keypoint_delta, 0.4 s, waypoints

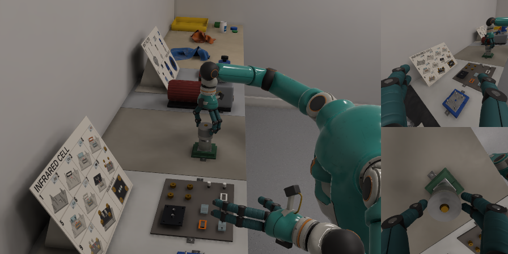R 87 754 1503, 0 100 0, 70 0 -72, 64, tips 0 -41 146, 12 40 147, -12 40 147. L 130 555 738, -66 16 73, 74 29 60, 126, tips 0 75 145, 12 -74 147, -12 -74 147. Base. Camera 869, 1 45 89, 100 -3 0

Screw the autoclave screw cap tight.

R500500500470501432530501568t500500500i500500500 B500500500
